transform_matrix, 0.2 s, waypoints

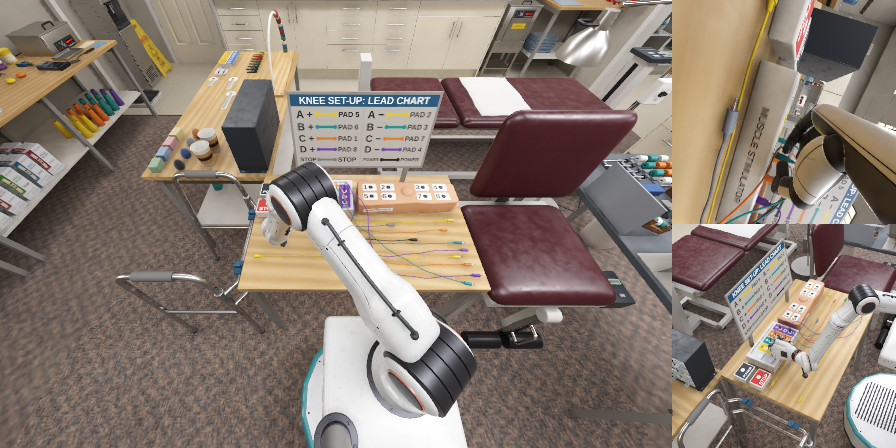R 704 225 83, 47 -81 -35, 87 50 2, 4, tips 24 49 154, 25 86 157, 9 63 94, -14 58 83, -31 57 75. Base. Head 0 54. Camera 15 158 864, 58 0 -81, 0 -100 0
matrix: -0.156 0.867 0.474 0.704 0.312 0.498 -0.809 0.225 -0.937 0.022 -0.348 0.083; gripper: 0.004; thumb: 0.024 0.049 0.154; index: 0.025 0.086 0.157; middle: 0.009 0.063 0.094; ring: -0.014 0.058 0.083; little: -0.031 0.057 0.075
base: 0.000 0.000 0.000
head: 0.001 0.951

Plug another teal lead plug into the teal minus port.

matrix: -0.156 0.866 0.474 0.704 0.311 0.499 -0.809 0.226 -0.937 0.022 -0.347 0.083; gripper: 0.005; thumb: 0.024 0.048 0.155; index: 0.025 0.086 0.156; middle: 0.008 0.063 0.103; ring: -0.014 0.057 0.088; little: -0.030 0.056 0.081
